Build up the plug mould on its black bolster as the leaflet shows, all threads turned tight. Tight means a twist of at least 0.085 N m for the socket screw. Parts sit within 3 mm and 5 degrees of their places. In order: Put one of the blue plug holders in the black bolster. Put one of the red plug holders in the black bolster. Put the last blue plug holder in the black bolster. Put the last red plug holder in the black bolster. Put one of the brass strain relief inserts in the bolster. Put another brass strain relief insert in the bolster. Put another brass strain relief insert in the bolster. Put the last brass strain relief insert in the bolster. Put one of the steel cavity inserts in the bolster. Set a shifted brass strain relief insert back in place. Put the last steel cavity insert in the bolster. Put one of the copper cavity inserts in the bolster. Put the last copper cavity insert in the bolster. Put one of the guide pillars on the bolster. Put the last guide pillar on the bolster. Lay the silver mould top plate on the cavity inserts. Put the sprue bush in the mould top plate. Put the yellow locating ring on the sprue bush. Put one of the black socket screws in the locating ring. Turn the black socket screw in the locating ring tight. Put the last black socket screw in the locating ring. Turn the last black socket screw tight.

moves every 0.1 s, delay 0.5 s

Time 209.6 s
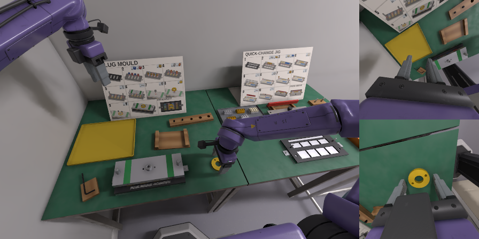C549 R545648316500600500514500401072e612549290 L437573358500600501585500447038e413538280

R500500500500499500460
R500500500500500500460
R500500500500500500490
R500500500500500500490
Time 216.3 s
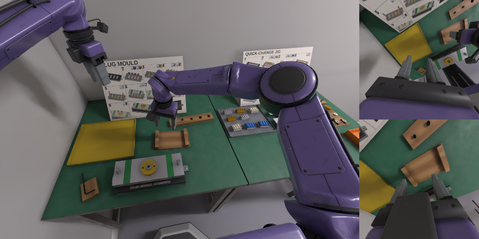C549 R491627358500600499597500474065e557551312 L437573358500600501585500447038e413538280

R500521501
hold
hold
hold
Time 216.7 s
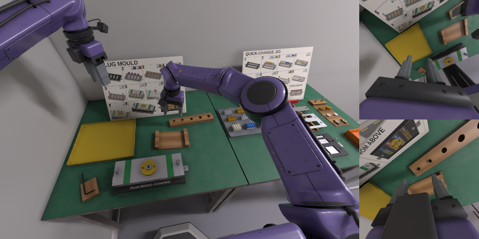C549 R497633374500600499597500475065e552561314 L437573358500600501585500447038e413538280

hold
R500500500500500500460
R500500500500500500460
R500500500500500500470
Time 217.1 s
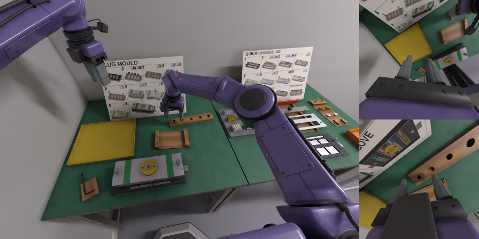C549 R497640375500600500597500475065e552564315 L437573358500600501585500447038e413538280

hold
hold
hold
R500502500
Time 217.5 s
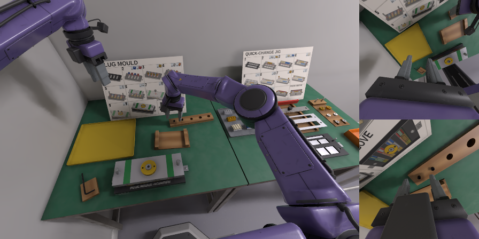C549 R497640375500600500597500475025e552564315 L437573358500600500585500447038e413538280

R500507500
R500512500
R500515500
R499513500
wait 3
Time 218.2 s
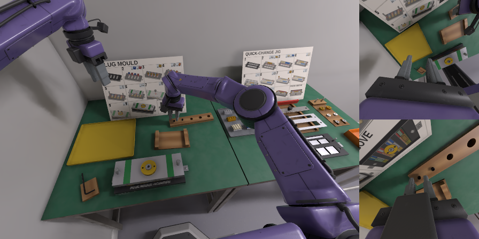C549 R497641375500600500597500475024e551565315 L437573358500600501585500447038e413538280

hold
R501500500500499500476
hold
hold
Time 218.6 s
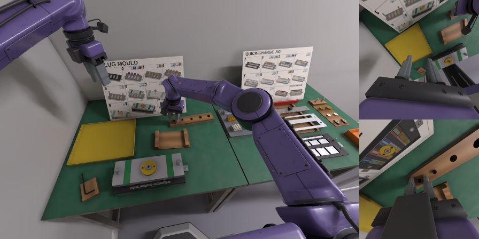C549 R497645375500600500597500475024e551567315 L437573358500600500585500447038e413538280

hold
hold
hold
hold
hold
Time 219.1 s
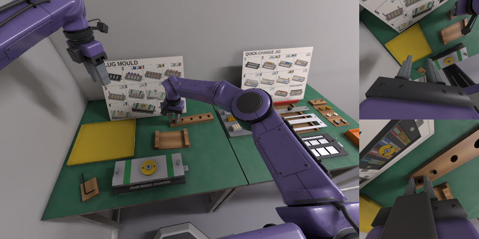C549 R497645375500600500597500476024e551567315 L437573358500600500585500447038e413538280

R500493499
R500482499
R500467499
R500455500
R496451492500497500500
R490455477500490500500
R483466459500481499500e512464491
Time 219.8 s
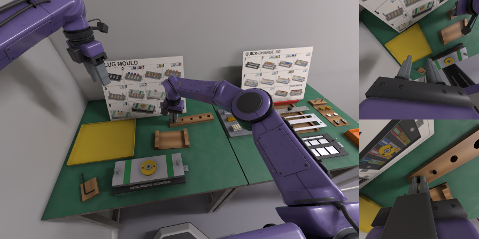C549 R497644375500600500597500476009e551566315 L437573358500600500585500447038e413538280

R478480443500474499500e513466490
R475491433499469499500
R472498427499467500500
R471500426499466500500
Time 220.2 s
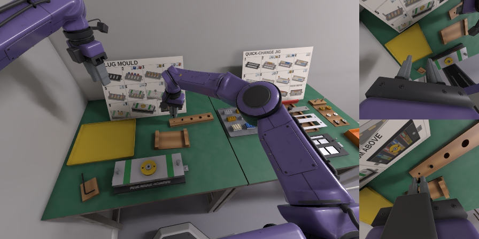C549 R497631374499600500597501477009e553558313 L437573358500600500585500447038e413538280

R471500425499466500500
R471500425499466500500
R472500425499466500500
R472501426499466500500
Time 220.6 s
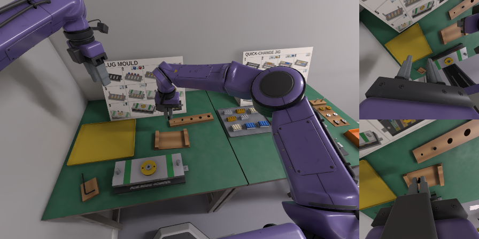C549 R490625357500600501600500505009e557548311 L437573358500600500585500447038e413538280

R472501428499467500500
R475504437500471500500e478494493
R481508451500478500500e480498495
R488510469500486500500e486500497
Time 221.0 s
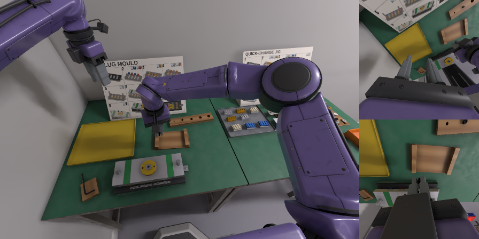C549 R480624334500600501591500541009e556544308 L437573358500600500585500447038e413538280

R494508484e493502499
R498504494
hold
hold
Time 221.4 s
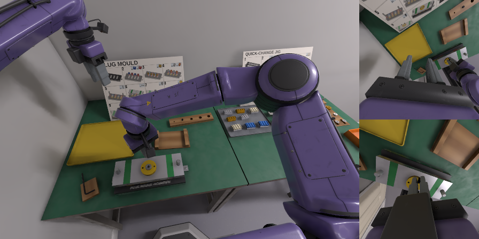C549 R471625312500600501572499570009e549542306 L437573358500600500585500447038e413538280

hold
R500500500
R500501500
R499503500
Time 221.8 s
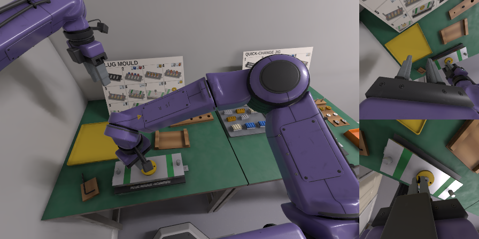C549 R469627306500600500565499576009e547542306 L437573358500600500585500447038e413538280

R499506499
R500507499
R500508500
R500507500
R500507500
R500506500
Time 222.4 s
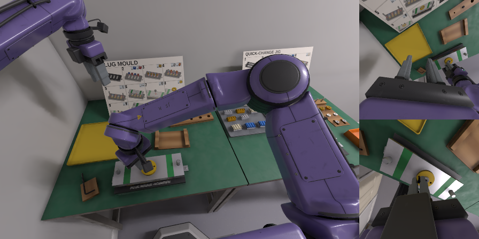C549 R469628306500600500565500576009e547543306 L437573358500600501585500447038e413538280

R500505500
hold
hold
R501501499499500500500
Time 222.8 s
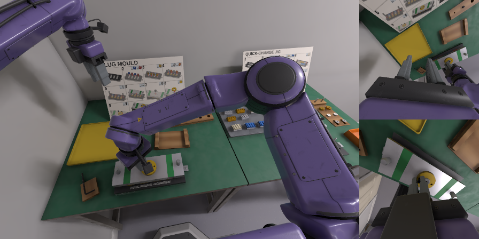C549 R469630306500600500565499576009e547544307 L437573358500600501585500447038e413538280

hold
R500500499
hold
R500500499500506500500
